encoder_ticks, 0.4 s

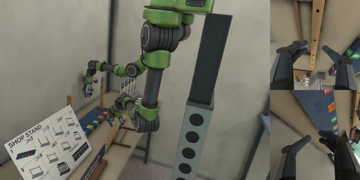R joints 8 36 53 9 -66 -159, 689 -236 166, -20 40 -89, -87 35 35, 20, tips 0 -19 145, 12 18 146, -12 18 146. L joints -52 -3 92 -31 -62 -109, 372 -97 69, -1 -19 -98, 99 12 -3, 40, tips 0 29 146, 12 -28 147, -12 -28 146. Torso joints 692. Base. Camera -105 1002 794, 30 -89 -36, -93 -35 10
2136,2462,2651,2147,1295,244,20,0,-19,145,12,18,146,-12,18,146,1457,2012,3091,1696,1341,811,40,0,29,146,12,-28,147,-12,-28,146,692,0,0,2048

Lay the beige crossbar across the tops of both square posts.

2210,2473,2691,2023,1287,399,20,0,-19,146,12,18,146,-12,17,146,1457,2012,3091,1695,1340,811,40,0,29,146,12,-29,147,-12,-27,146,692,0,0,2048
